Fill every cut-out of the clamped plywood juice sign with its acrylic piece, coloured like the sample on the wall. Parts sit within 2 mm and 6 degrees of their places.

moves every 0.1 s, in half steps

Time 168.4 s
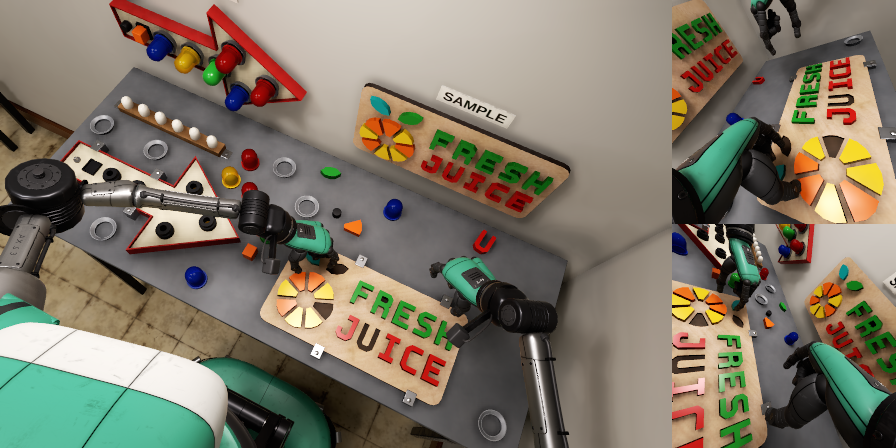C566 R566702307501600501459500591044t515506625i515587626m507543574r490540566l479539560e572655203 L504724328503598480401500486036t515489624i514419625m506457574r490460566l479460559e395662334

L565500581519520501500
L562502577519520501500e583496498
L558510574517520500500e580498491
L552516568517516500500
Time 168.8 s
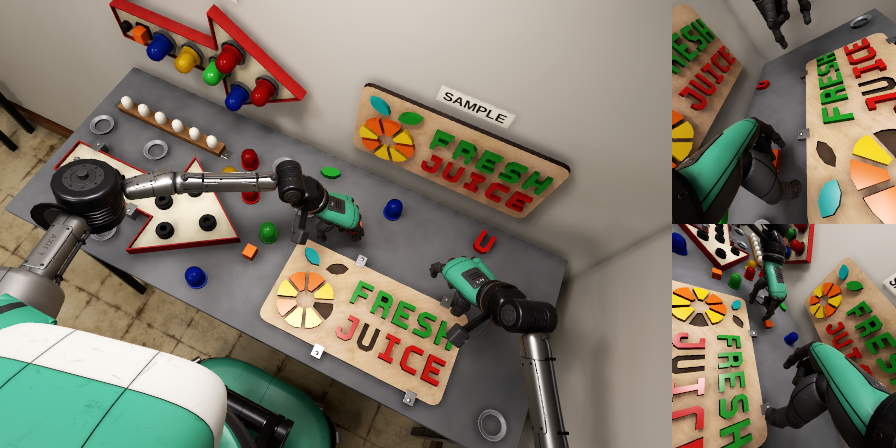C566 R566701307501600501459500591044t515506625i515587626m507543574r490540566l479539560e571655202 L517725344500600492400500501036t515489624i514419625m506457574r490460566l479461560e412661333

L540520551513512499500
L529514536510510500500
L517506525
L508502513506502499500
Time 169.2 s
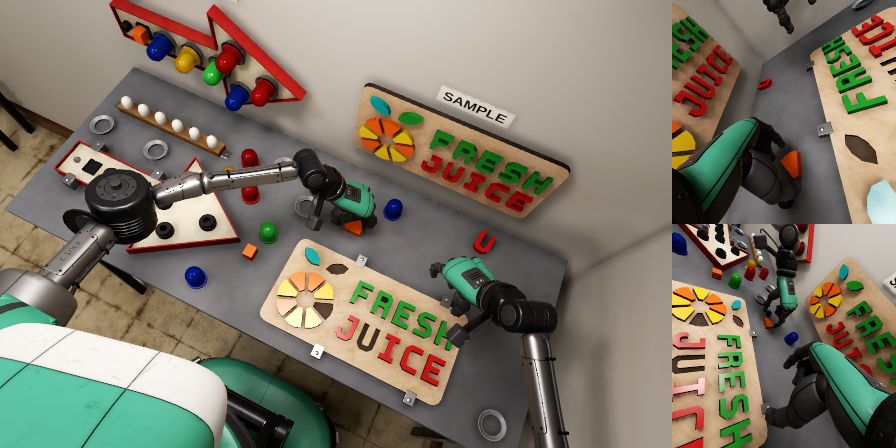C566 R566702307501600501459500591044t515506625i515587626m507543574r490540566l479539560e571655203 L524728353499600499400499508036t515489624i514419625m506457574r490460566l479461560e423663330

hold
L502500501
L500500500500500500500
hold
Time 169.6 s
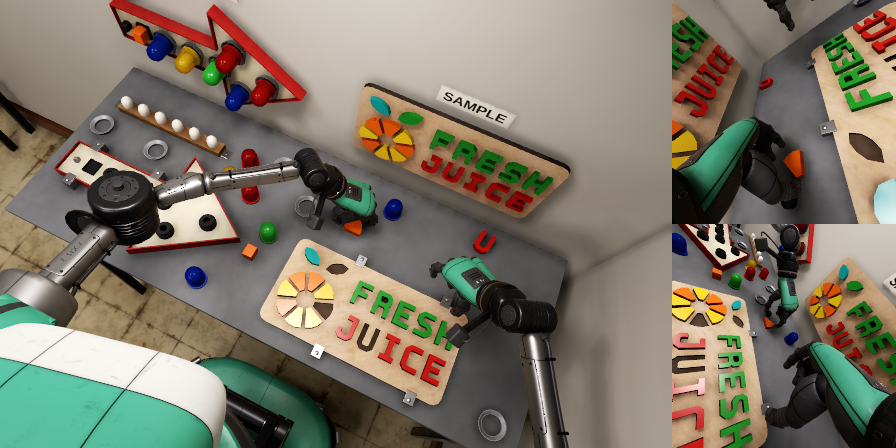C566 R566702307501600501459500591044t515506625i515587626m507543574r490540566l479539560e571655203 L525728354499600500400499509036t515489624i514419625m506457574r490460566l479461560e424663330

hold
hold
L498508499500500497500
L497516498498498496500
L497522498
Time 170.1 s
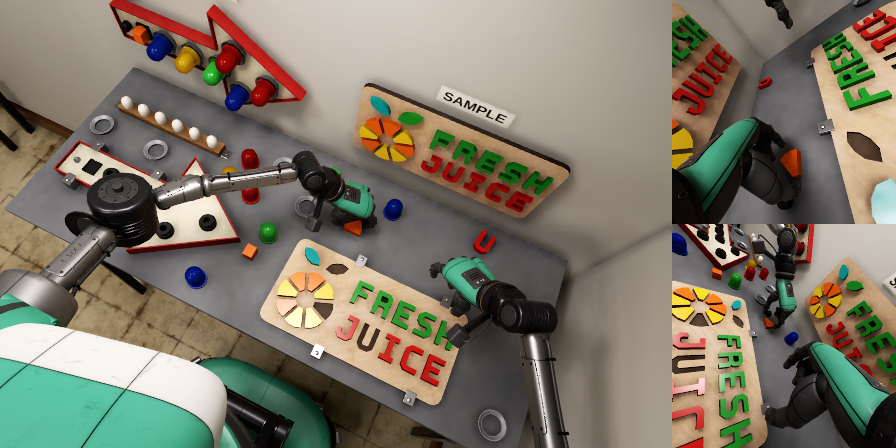C566 R566702307501600501459500591044t515506625i515587626m507543574r490540566l479539560e571655203 L524731353501600499400501508036t515489624i514419625m506457574r490460566l479461560e423665330

L500522500
L500518500
L501512498
hold
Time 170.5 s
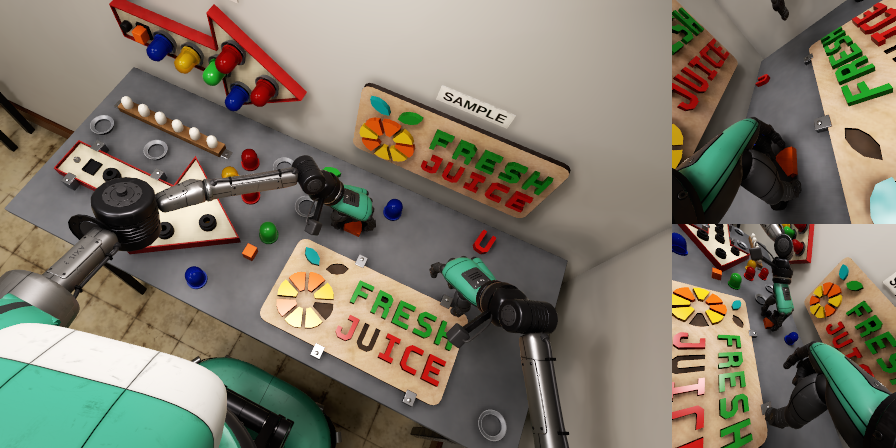C566 R566702307501600501459500591044t515506625i515587626m507543574r490540566l479539560e571655203 L524734353501600499400501508036t515489624i514419625m506457574r490460566l479461560e424667329

hold
L499498502
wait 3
Lt500494500i501506500
Lt500489500i501511500
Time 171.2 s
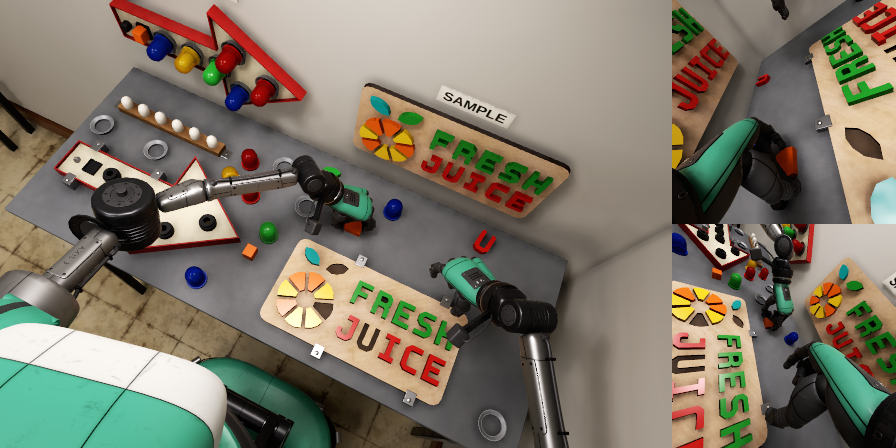C566 R566702307501600501459500591044t515506625i515587626m507543574r490540566l479539560e571655203 L524734353501600499400501508032t515486624i515422625m506457574r490460566l479461560e424667329

Lt500488500i500511500
Lt500495500i500504500m500500499l500500499
Lt501490498i501510498m500500497r500500497l501500498
Lt501483496i502518495l501500497
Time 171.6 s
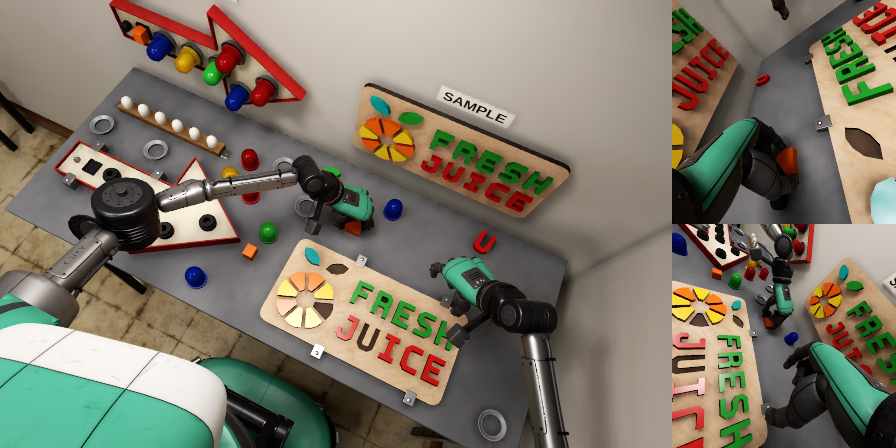C566 R566702307501600501459500591044t515506625i515587626m507543574r490540566l479539560e571655203 L524734353501600499400501508023t515480624i515427625m506457572r490460564l479461558e424667329

L500490500t501482496i502518495m500500497r500500497
L498472499t501480496i502520495m500500497r500500497l501500497
L497462493501502498500m500500497r500500497
L492466480500504500500m500500497r500500497l501499498
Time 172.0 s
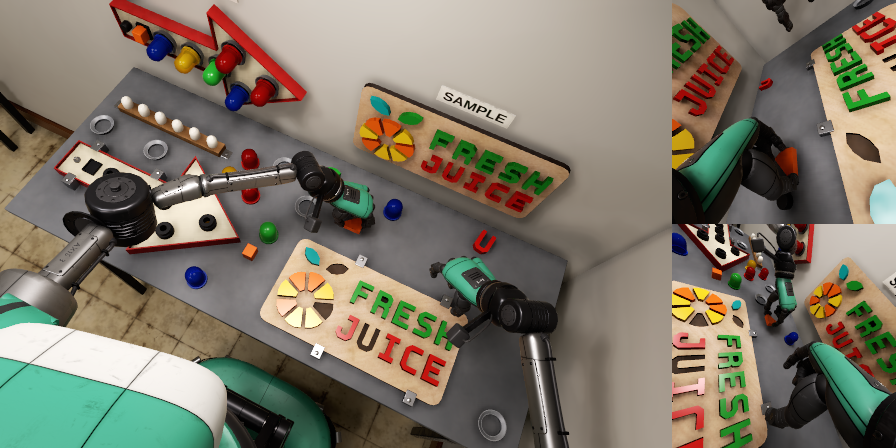C566 R566702307501600501459500591044t515506625i515587626m507543574r490540566l479539560e571655203 L524729352502600499400502509022t515479624i514428625m507457569r490460561l479461555e422665330

L485472459500508500500m500500497r500500497l500500498e469482515
L478476435500514500500e461486516
L469484416500520500500t501480495m500500497r500499497l500500498e453492513
L464492403499522502500e456498510
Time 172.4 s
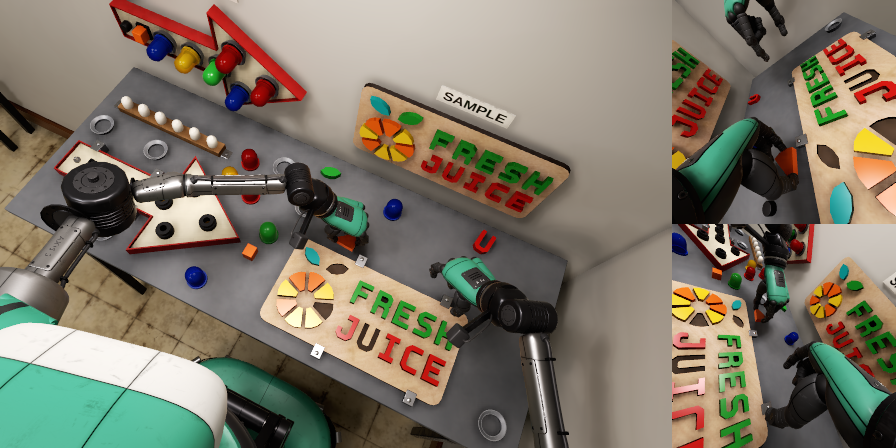C566 R566702307501600501459500591044t515506625i515587626m507543574r490540566l479539560e572655203 L519724338502600500402502519022t515479624i514428625m507457565r490459558l479461553e414662333

L463498397499524502500e459498505
L463502394499524502500m500499498r499499499l500499499e466502503
L465506398500524500500e473504500
L468518405497522500500e478510499
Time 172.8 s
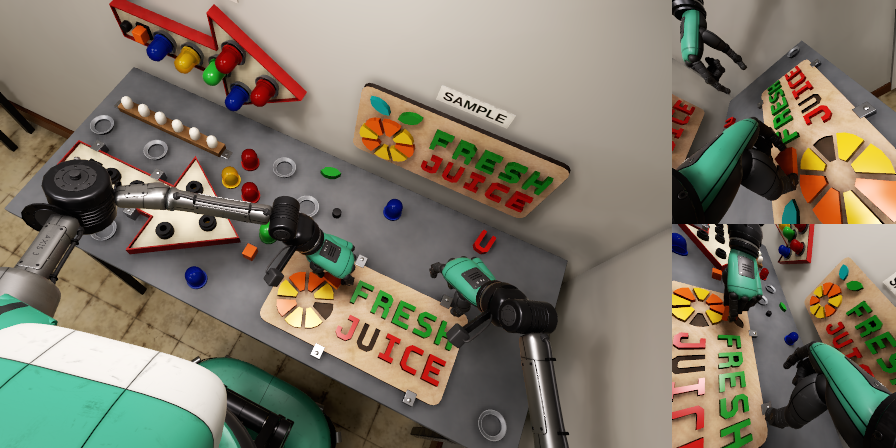C566 R566702307501600501459500591044t515506625i515587626m507543574r490540566l479539560e571655203 L511725317502600500407502536023t515479624i514428625m507456563r490458557l479460552e406662334

L474518424497518500500i504520495m500499500r500498499l500499499
L479516443499512502500
L487508461500508500500
L492504477
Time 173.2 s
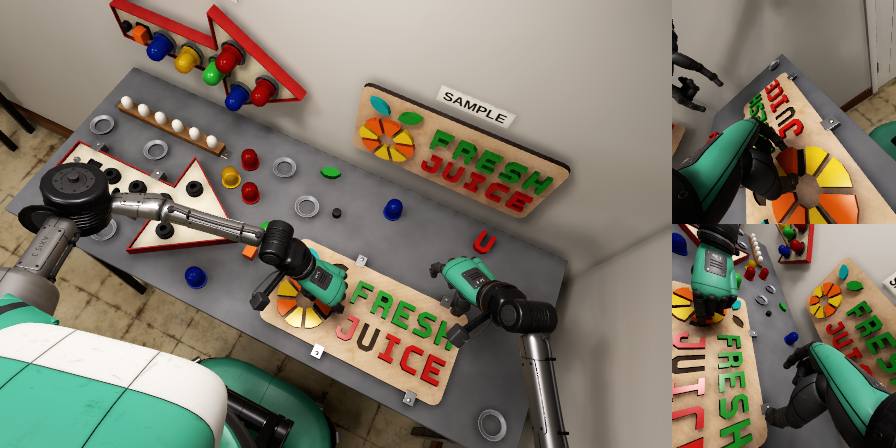C566 R566702307501600501459500591044t515506625i515587626m507543574r490540566l479539560e572655202 L507728306502600499410502543023t514479624i516428625m507455563r490457556l478459551e404664333

L495500489499504502500
L498500496499502502500
hold
hold
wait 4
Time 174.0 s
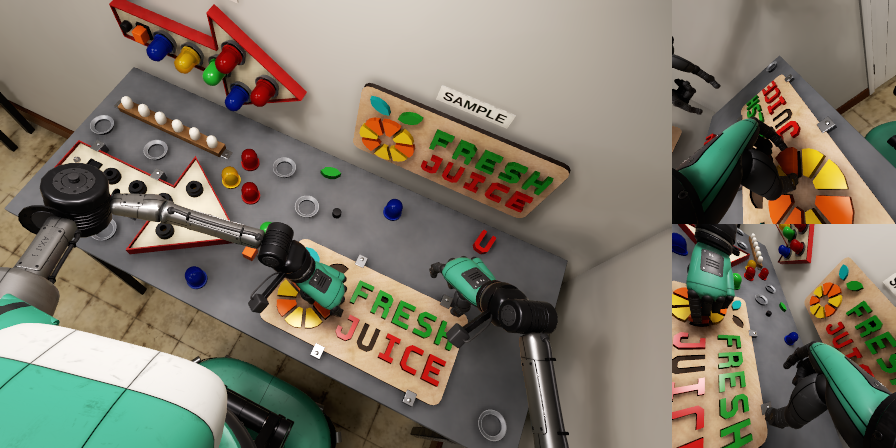C566 R566702307501600501459500591044t515506625i515587626m507543574r490540566l479539560e572655202 L507728305501600499410501544023t514479624i516428625m507455563r490457556l478459551e404664333

L502504501495494489500
L502510501491490481500
L499512502490494483500
L499508502492498487500
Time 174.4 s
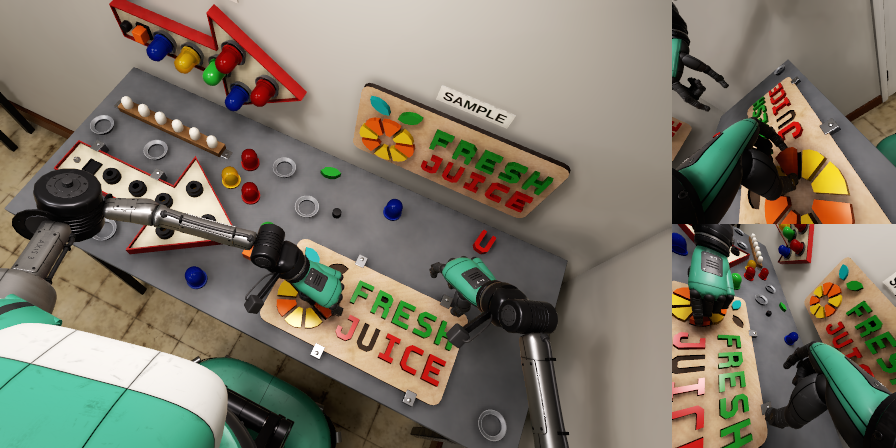C566 R566702307501600501459500591044t515506625i515587626m507543574r490540566l479539560e572655202 L507729305510599494409512540023t514479624i516428625m507455563r490457556l478459551e400668332

L499508502496500492500t503480495l500499500
L497508500
L494504501
L493500503502500504500
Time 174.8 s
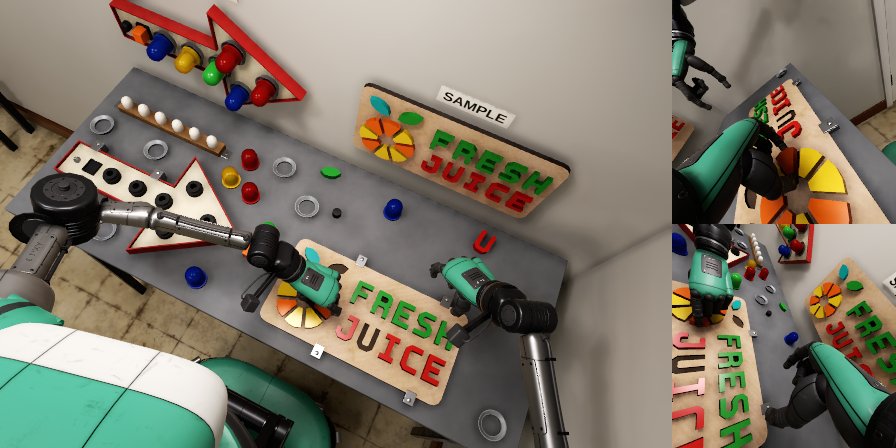C566 R566702307501600501459500591044t515506625i515587626m507543574r490540566l479539560e572655202 L507731305514599492410516540023t515479624i516428625m507455563r490457556l478458551e398669331

L499500502506500512500
L504502498508500516500
L504502498508500516500
L504500498506500512500
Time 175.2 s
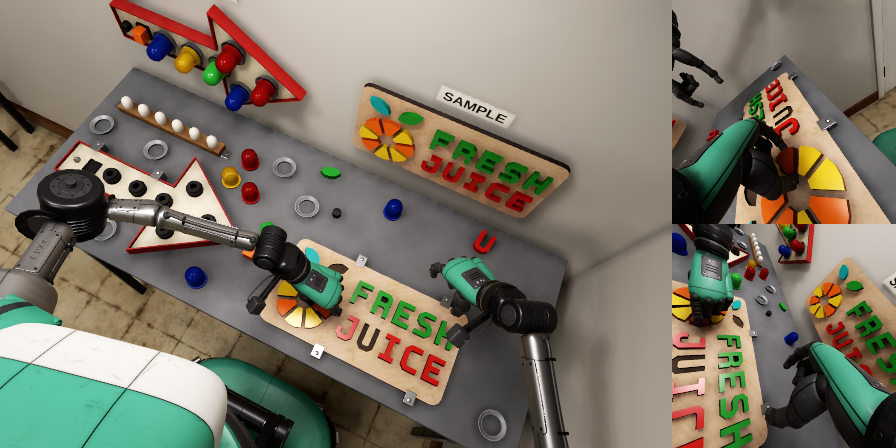C566 R566702307501600501459500591044t515506625i515587626m507543574r490540566l479539560e572655202 L507731305504600497409505540023t515479624i516428625m507455563r490457556l478458551e402667332

hold
hold
L500500500
hold
hold
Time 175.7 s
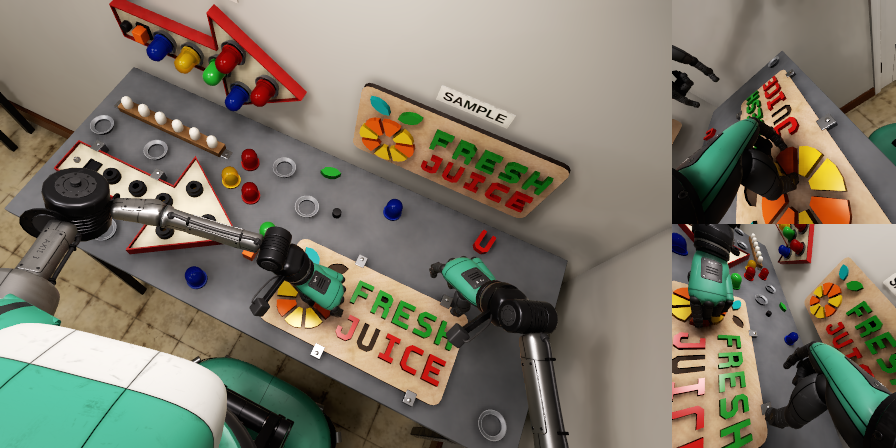C566 R566702307501600501459500591044t515506625i515587626m507543574r490540566l479539560e572655202 L507732305502600498408502540023t515479624i516428625m507455563r490457556l478458551e404667333

Lt501490498i500510498
Lt499500500i500501500
Lt500501500i500499500
L500500500t500501500i500498500
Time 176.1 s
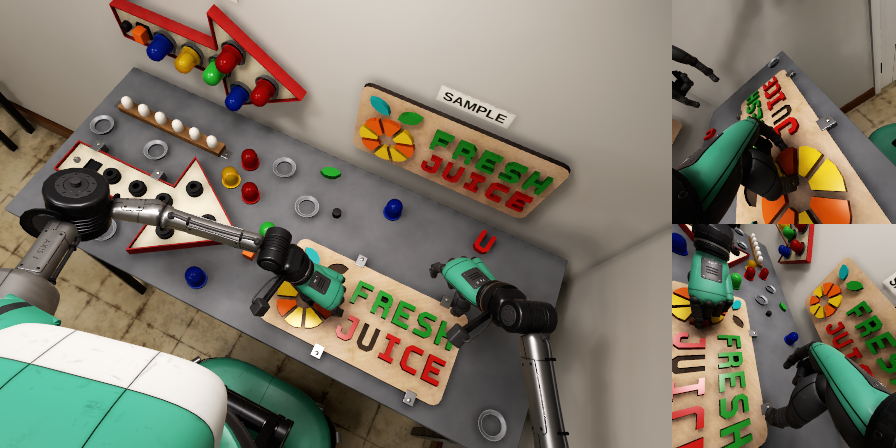C566 R566702307501600501459500591044t515506625i515587626m507543574r490540566l479539560e572655202 L507732305502600498408502540025t515481624i516426625m507455563r490457556l478458551e404667333

Lt500501500i500498500
Lt500502500i500498500
L498496499t500506500i500494500m500501504r500502504l501502503
L498490499i500495500m500500506r500501503l500501503
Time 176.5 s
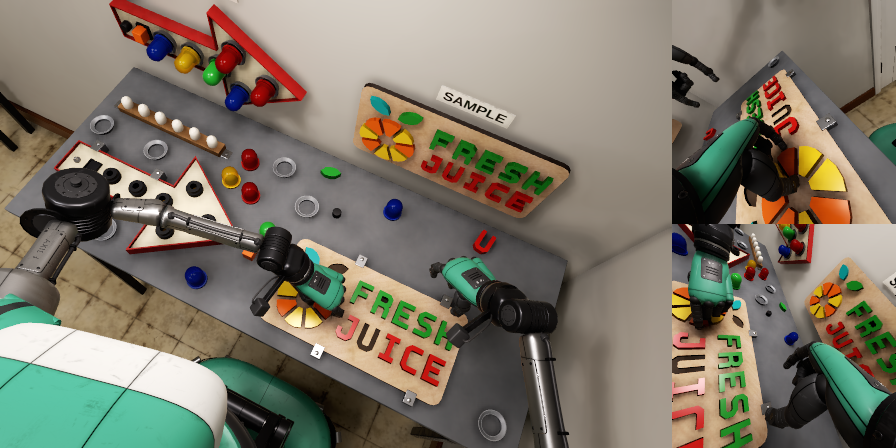C566 R566702307501600501459500591044t515506625i515587626m507543574r490540566l479539560e572655203 L507731305502600498408502540029t515483624i516423625m507455564r490457557l478458551e404667333

L500474500i499497500m500500506r500502507l501502506
L500464503500498500500i499499500m500500506r500500504l500501503
L501468516500492500500m500501505r500500504e495478506
L501480533500484500500r500500502l500500502
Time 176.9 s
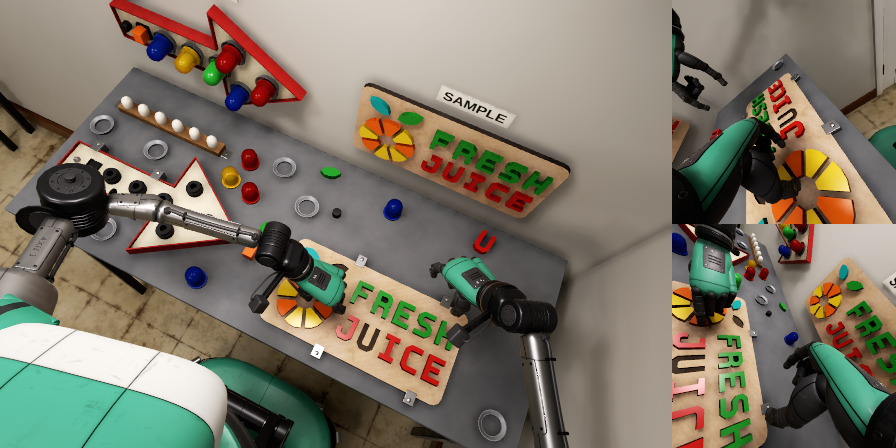C566 R566702307501600501459500591044t515506625i515587626m507543574r490540566l479539560e572655202 L507726306502600498408502538034t515487624i515420625m507456572r490459563l478460556e403664334

L503488564502470501500m500501502r500500502
L503494588500456503500
L505496610500444500500r500501501l501500501
L506498621500440500500r500501501l501500501
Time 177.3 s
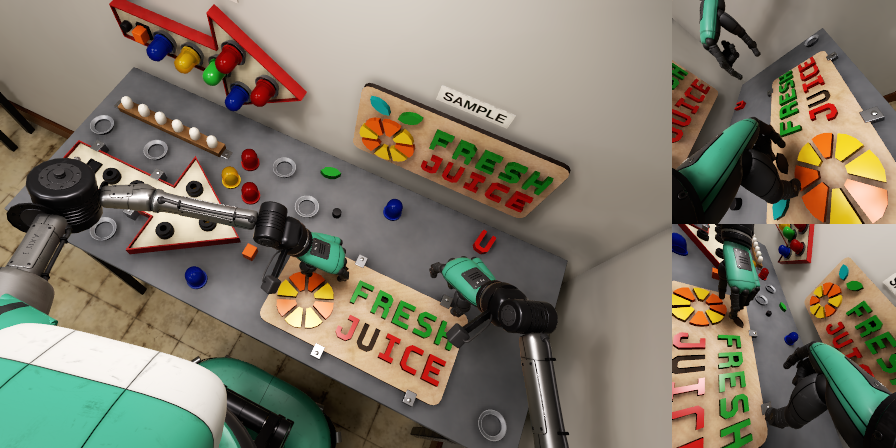C566 R566702307501600501459500591044t515506625i515587626m507543574r490540566l479539560e571655203 L508724324501600499400502509034t515487624i515420625m507457574r490459565l478460558e400662334

L506500628502438501500
L506498628502436501500r500500501l500500501e515494503
L507500626502436501500r500500501e523494502
L507500626502436501500e534498500
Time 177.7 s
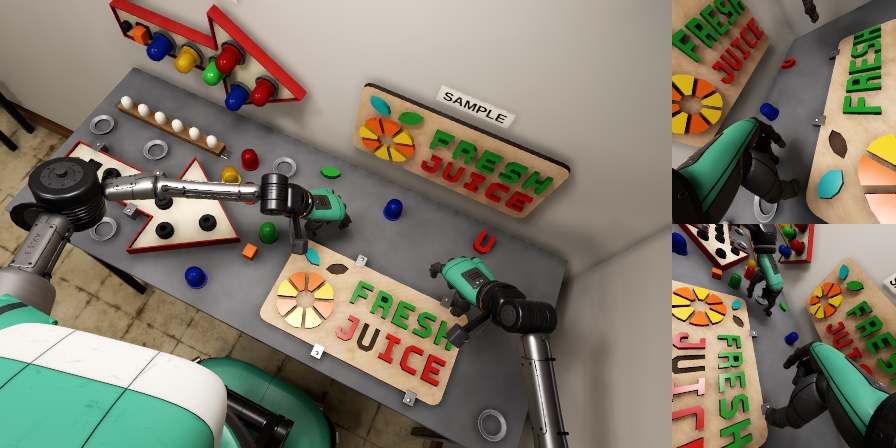C566 R566702307501600501459500591044t515506625i515587626m507543574r490540566l479539560e572655202 L509724350501600499407500464034t515487624i515419625m507457574r490459566l479461559e403661334

L506498628502436501500e544500497
L506500625500438500500e555500495
L507508616500442500500
L507516604502448501500
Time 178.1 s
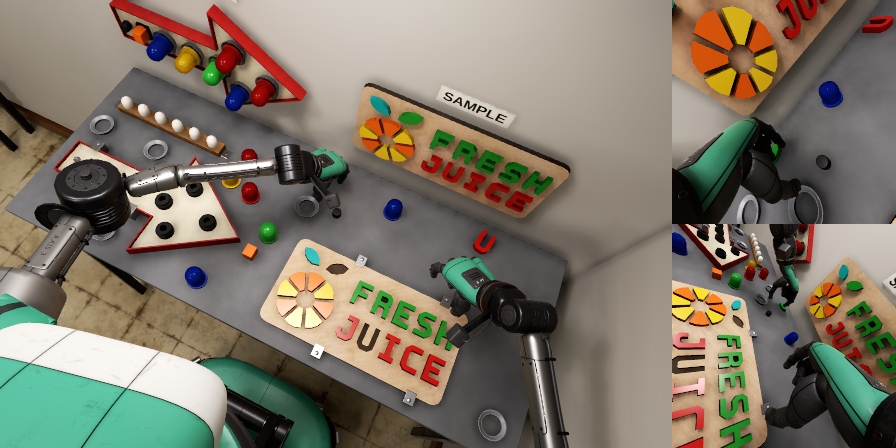C566 R566701307501600501459500591044t515506625i515587626m507543574r490540566l479539560e572655202 L511725377500600499431499427034t515487624i515419625m507457574r490460566l478461559e414661333

L505518582502460501500
L504514560503470500500
L503508537503482500500
L502504518502490501500
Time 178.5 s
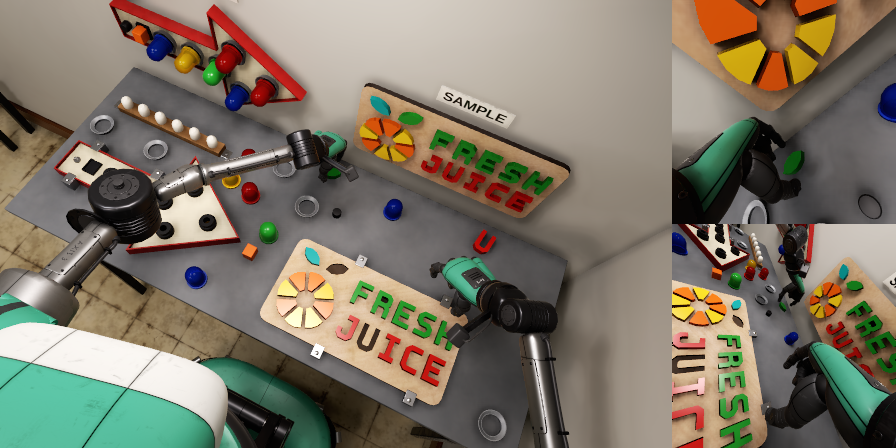C566 R566702307501600501459500591044t515506625i515587626m507543574r490540566l479539560e572655202 L512728390500600499450499413034t515487624i515419625m507457574r490460566l478461559e425662330

L500500507502496501500
hold
hold
hold
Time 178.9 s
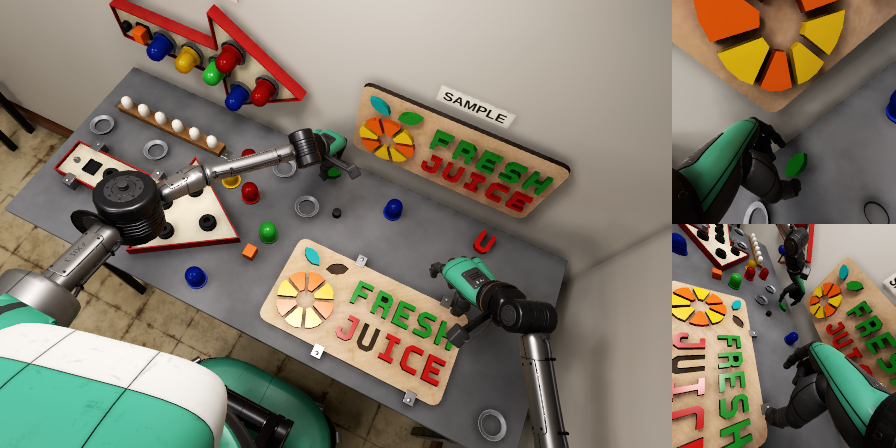C566 R566702307501600501459500591044t515506625i515587626m507543574r490540566l479539560e571655203 L512728391500600500452499413034t515487624i515419625m507457574r490460566l478461559e427662329

hold
L501510498504500498500t500495500i500505500
L501520496507500497500
L501526496t500495500i500505500
